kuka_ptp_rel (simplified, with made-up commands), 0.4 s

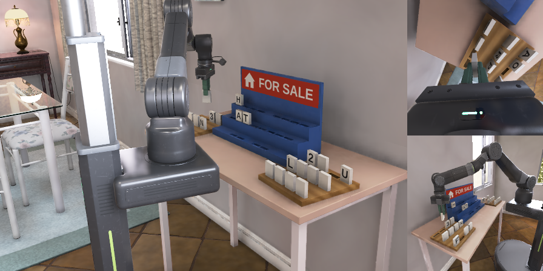R joints -68 67 39 0 72 109, 385 646 933, 1 3 -100, -65 -76 -3, 11. Torso joints 512. Base. Camera -203 -1191 1391, 28 90 -33, 95 -31 -5

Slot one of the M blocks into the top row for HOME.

PTP_REL {A1 3.05, A2 -10.28, A3 17.41, A4 -1.69, A5 -8.48, A6 -46.29}
GRIP(0.0)
